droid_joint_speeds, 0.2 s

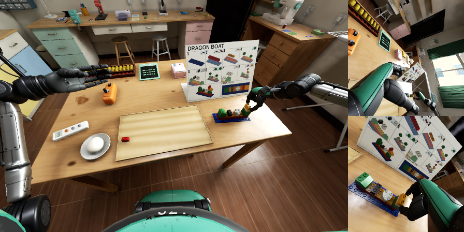R joints 78 82 -85 102 70 -44 25, 519 -397 84, -4 0 -100, 100 6 -5, 15, tips 15 26 124, 15 66 125, 7 45 63, -10 43 56, -22 42 51. L joints 17 27 21 107 97 -76 60, 496 240 299, 0 -99 13, -93 5 37, 96, tips 15 12 123, 21 -106 124, 4 -106 125, -13 -107 122, -28 -104 102. Torso joints 229. Base. Head -2 44. Camera 140 -2 512, 61 -2 -79, -3 -100 1

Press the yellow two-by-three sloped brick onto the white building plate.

[0.04, 0.05, 0.05, 0.08, 0.01, -0.08, 0.01, 0.83, -0.005, -0.061, 0.016, -0.008, 0.059, 0.016, 0.000, 0.000, 0.000, 0.000, 0.000, 0.000, 0.000, 0.000, 0.000, -0.03, 0.00, 0.03, 0.02, 0.02, -0.01, -0.01, 0.00, 0.000, 0.000, 0.000, 0.000, 0.000, 0.000, 0.000, 0.000, 0.000, 0.000, 0.000, 0.000, 0.000, 0.000, 0.000, 0.001, 0.000, 0.000, 0.00, 0.00, 0.00]
